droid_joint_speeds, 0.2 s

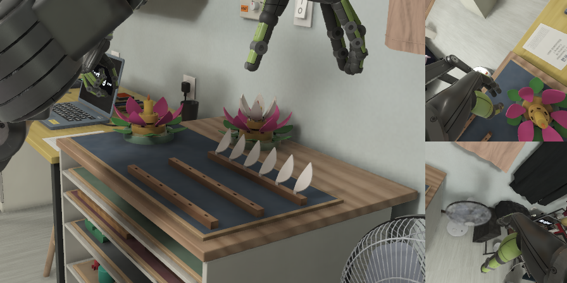R joints 79 79 -43 114 -98 94 -149, 420 -378 387, 0 -1 -100, 100 0 0, 96, tips 15 -12 123, 21 106 124, 4 106 125, -13 107 122, -28 104 102. L joints 58 124 -78 129 96 -74 -167, 184 500 169, 51 7 -86, 85 12 51, 20, tips 14 -29 124, 24 -65 125, 6 -64 126, -10 -40 66, -21 -39 60. Torso joints 455. Base. Camera 199 -1031 493, 17 94 -29, 99 -17 4

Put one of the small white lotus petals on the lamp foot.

[0.00, -0.01, 0.00, 0.00, 0.00, 0.01, 0.01, 0.00, 0.000, 0.000, 0.000, 0.000, 0.000, 0.000, 0.000, 0.000, 0.000, 0.000, 0.000, 0.000, 0.000, 0.000, 0.000, -0.04, -0.12, 0.07, -0.02, 0.02, -0.03, 0.39, 0.79, 0.000, 0.000, 0.000, 0.000, 0.000, 0.000, 0.000, 0.000, 0.000, 0.000, 0.000, 0.000, 0.000, 0.000, 0.000, 0.000, 0.000, 0.000, 0.00]
